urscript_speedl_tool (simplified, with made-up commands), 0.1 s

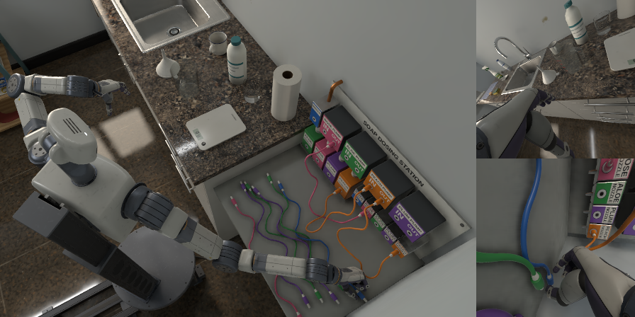R 380 1356 216, 46 64 -61, 80 0 60, 16, tips 15 25 124, 15 69 125, 7 43 74, -10 40 66, -22 39 60. L -526 1104 904, 0 100 0, -46 0 -89, 96, tips 15 12 123, 21 -106 124, 4 -106 125, -13 -107 122, -28 -104 102. Base. Camera 1375, -4 87 50, 100 4 0

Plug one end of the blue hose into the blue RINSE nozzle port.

right: speedl(in_tool([0.017, 0.001, 0.015, 0.00, 0.00, 0.00]), a=5)
right: rq_move(214)
right: set_thumb([0.000, 0.000, 0.000])
right: set_index([0.000, 0.000, 0.000])
right: set_middle([0.000, 0.000, 0.000])
right: set_ring([0.000, 0.000, 0.000])
right: set_little([0.000, 0.000, 0.000])
left: speedl(in_tool([0.000, 0.000, 0.000, 0.00, 0.00, 0.00]), a=5)
left: rq_move(0)
left: set_thumb([0.000, 0.000, 0.000])
left: set_index([0.000, 0.000, 0.000])
left: set_middle([0.000, 0.000, 0.000])
left: set_ring([0.000, 0.000, 0.000])
left: set_little([0.000, 0.000, 0.000])
set_base([0.000, 0.000, 0.00])
